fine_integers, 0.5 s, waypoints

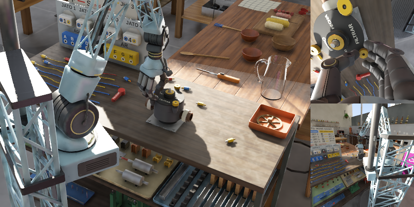R 512 238 973, 0 0 -100, -99 -15 0, 21, tips 0 -19 174, 30 12 174, 0 25 178, -30 11 174. Base. Camera -321 -1158 2010, 43 71 -56, 87 -50 4
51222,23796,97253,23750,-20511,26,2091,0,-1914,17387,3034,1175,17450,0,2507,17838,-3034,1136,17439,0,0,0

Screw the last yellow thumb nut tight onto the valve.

50931,23581,97248,13249,-28462,-15,579,0,-174,16642,3034,848,17380,0,512,17244,-3034,843,17420,-4,13,2
